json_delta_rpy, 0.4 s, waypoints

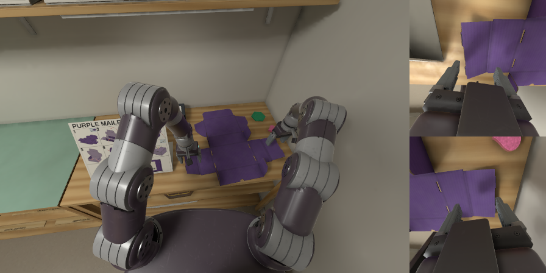R 521 -382 69, 3 10 -99, 27 -96 -9, 80. L 406 69 73, 0 -7 -100, 2 -100 7, 80. Base. Head 0 52. Camera 18 -2 759, 61 0 -79, 0 -100 0

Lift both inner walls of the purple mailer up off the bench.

{"right": {"position": {"x": 2.9, "y": -13.2, "z": -2.4}, "rotation": {"roll": -0.1, "pitch": -0.1, "yaw": -3.4}}, "left": {"position": {"x": 14.4, "y": 9.4, "z": -6.7}, "rotation": {"roll": 0.1, "pitch": 0.2, "yaw": 10.4}}, "base": {"forward": 0.2, "left": 0.0, "turn_left": 0.0}}
